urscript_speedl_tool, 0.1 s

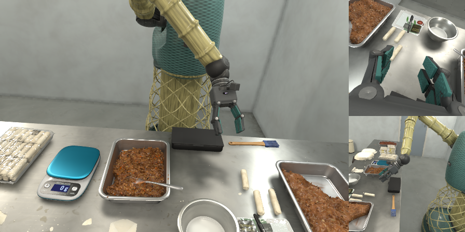R 221 449 646, 18 66 -73, -98 9 -17, 63. Camera 598, 4 54 84, 100 -8 0

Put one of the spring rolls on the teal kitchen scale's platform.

speedl(in_tool([0.031, -0.104, 0.193, -0.61, -0.10, 0.36]), a=5)
rq_move(114)
